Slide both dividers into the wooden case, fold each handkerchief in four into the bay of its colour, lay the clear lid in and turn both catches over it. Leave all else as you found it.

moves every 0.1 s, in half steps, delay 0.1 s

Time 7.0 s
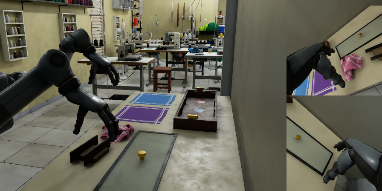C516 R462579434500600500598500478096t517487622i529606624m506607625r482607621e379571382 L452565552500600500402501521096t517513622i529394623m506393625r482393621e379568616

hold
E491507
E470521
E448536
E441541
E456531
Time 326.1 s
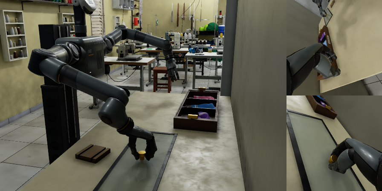C516 R495622479505600502594494532018t516527623i525563624m506560624r487557621e403537509 L555595713534594497512499599034t517479623i526428625m506428624r485427621e464519753

Rt503522493i499483494m500490496r500498500
hold
Rt504523493
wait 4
R501492502
hold
hold
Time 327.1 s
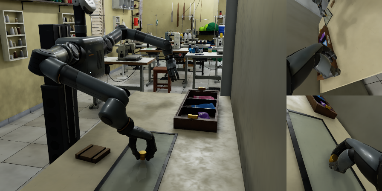C516 R495621479505600502594494532017t516528623i525563625m506559625r487555621e403537509 L555595713534594497512499599034t517479623i526428625m506428624r485427621e464519753

hold
R498470501
R498446501
R498432501t504527491i498481493
R497430503500498500500t504525491i499482493
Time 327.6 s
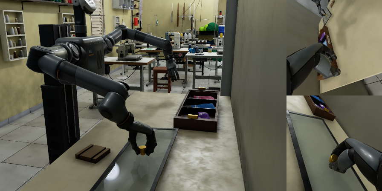C516 R495613479506600502594494532017t516527623i525563625m506558624r487555621e401533510 L555595713534594497512499599034t517479623i526428625m506428624r485427621e464519753

R498436501t504529490i498480493m500491496
R498448501t505532487i498478491m500490495
R499470502t505533487i498477491m500489495
hold
R501494502i498477490
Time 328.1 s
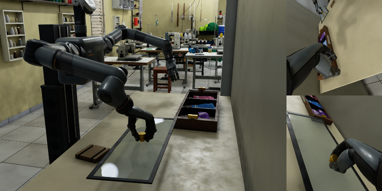C516 R495603479506600502594494533014t516529623i525563625m506556624r487555621e399528511 L555595713534594497512499599034t517479623i526428625m506428624r485427621e464519753

hold
hold
hold
R498496501
hold
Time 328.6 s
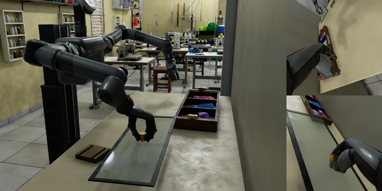C516 R495603479506600502594494533013t515529623i525563625m506555624r487555621e399528511 L555595713534594497512499599034t517479623i526428625m506428624r485427621e464519753

R499496502t507531487i498476490m500493496
hold
hold
R498494501
R504492513499500502500
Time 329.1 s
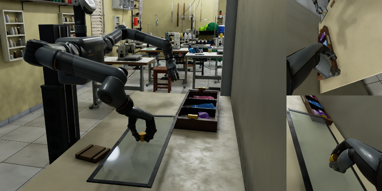C516 R495603479506600502594494533013t517530622i525563625m506555624r487555621e399528511 L555595713534594497512499599034t517479623i526428625m506428624r485427621e464519753

R513484536496500507500
R523476562497500509500
R530470585
R532470595
R533468597
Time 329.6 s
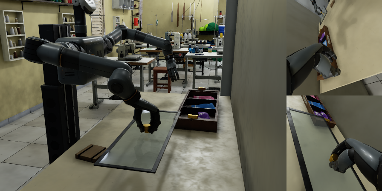C516 R502598499501600501594499533013t517530622i525563625m506555623r487555621e398525511 L555595713534594497512499599034t517479623i526428625m506428624r485427621e464519753

R533470597
R535472596499502498500
R539476595e520506496
R543478596500500500500e532514495
R545480593
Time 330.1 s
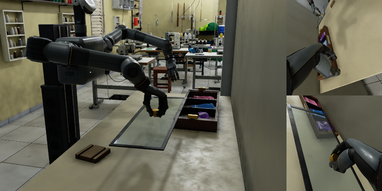C516 R512593523501600500594499533012t517530622i525562624m506555623r487555621e402526510 L555595713534594497512499599034t517479623i526428625m506428624r485427621e464519753

R546484593500502500500
R550486591
R552490591
R554492588
R555492588t504530488i498476490m500494498
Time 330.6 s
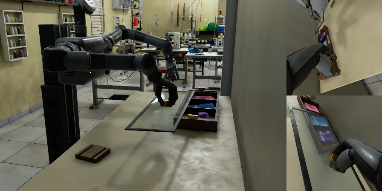C516 R528591551500600500595500532012t518530622i525562624m506555623r487555621e419537510 L555595713534594497512499599034t517479623i526428625m506428624r485427621e464519753

R557494587
R556494590
R556494590
R557496587499502498500e580520539
R557498587e581518547
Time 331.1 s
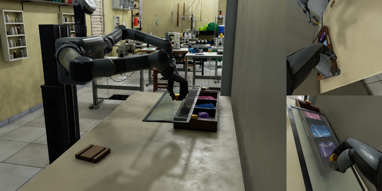C516 R543591572500600500595500532012t517530622i525562624m506556624r487555621e442546518 L555595713534594497512499599034t517479623i526428625m506428624r485427621e464519753

R557498585e576514550
R556500581e573510555
R557502579
R559502578502500499500
R560506576
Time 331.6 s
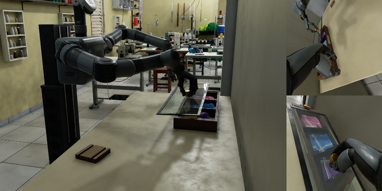C516 R559593595500600500595500532012t517530622i525562624m506556624r487555621e462550535 L555595713534594497512499599034t517479623i526428625m506428624r485427621e464519753

R560506576
R560508576501500498500
R560508574
R559510570
R551508560t503529488m500493496
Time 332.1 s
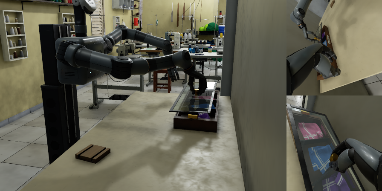C516 R576596615500600500595500532012t517530622i525562624m506556624r487555621e476550559 L555596713534594497512499599034t517479623i526428625m506428624r485427621e464519753

R536504544
R520500523
hold
hold
R499494496
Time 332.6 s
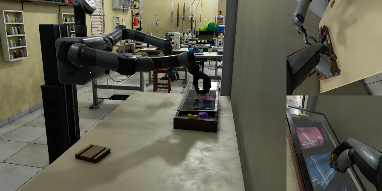C516 R582598621501600500595499531012t516530622i525562624m506556624r487555621e479549570 L555595713534594497512499599034t517479623i526428625m506428624r485427621e464519753

hold
R500496500500500500500
R500498500
R500502500498500501500
R501508498496500499500
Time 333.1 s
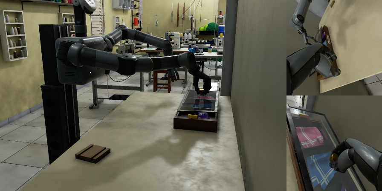C516 R582599621501600500595499531012t516530622i525562624m506556624r487555621e479550571 L555596713534594497512499599034t517479623i526428625m506428624r485427621e464519753

R504512499496500499500
R504516499496500499500
R501516498496500499500
R499518498
R500516500498500501500e501500510
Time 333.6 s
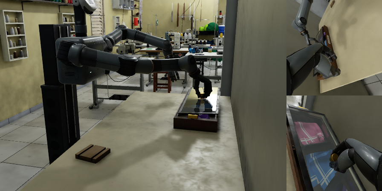C516 R583605620501600496595501532012t516530622i525562624m506556624r487555621e479551574 L555596713534594497512499599034t517479623i526428625m506428624r485427621e464519753

R500512500e500498508
R500506500e499502504
R498504501e501502502
R498498501
hold
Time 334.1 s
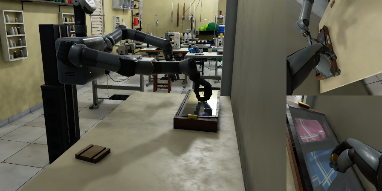C516 R584608620501600495595501532012t516530622i525562624m506556624r487555621e479552575 L555596713534594497512499599034t517479623i526428625m506428624r485427621e464519753

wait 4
R498494499
hold
hold
hold
R494496502
R492496502
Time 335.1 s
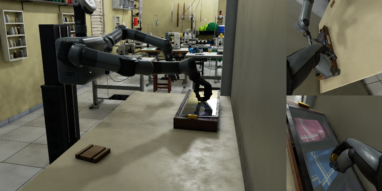C516 R583608620501600495595501531012t516530622i525562624m506556624r487555621e479552575 L555596713534594497512499599034t517479623i526428625m506428624r485427621e464519753

R492496502
R492494500
R492494502
R492494502
R490496503
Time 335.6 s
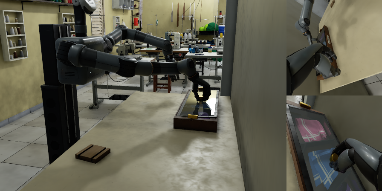C516 R582608621501600495595501531012t516530622i525562624m506556624r487555621e479553573 L555596713534594497512499599034t517479623i526428625m506428624r485427621e464519753

R492496502
Rt505529488i498476489m500494497
R496496501501500502500
R496498501501500504500
R499500502
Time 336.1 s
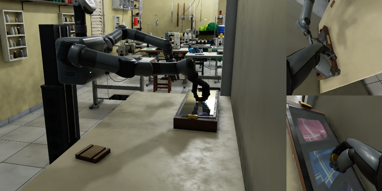C516 R581609621499600495595502531012t516530622i525562624m506556624r487555621e479553573 L555596713534594497512499599034t517479623i526428625m506428624r485427621e464519753

R499500502501500504500
R500500500
R500500500502500501500
R500498500
R500498500500500500500
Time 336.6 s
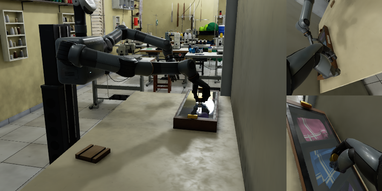C516 R581610621497600497595504531012t516530622i525562624m506556624r487555621e479553575 L555595713534594497512499599034t517479623i526428625m506428624r485427621e464519753

hold
hold
R500496500
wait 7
Rt505528490i498477490
R498498501t502514496i499488496m500497499
Rt500499500i500499500m500500501
Ri500501500m500501500r500501500
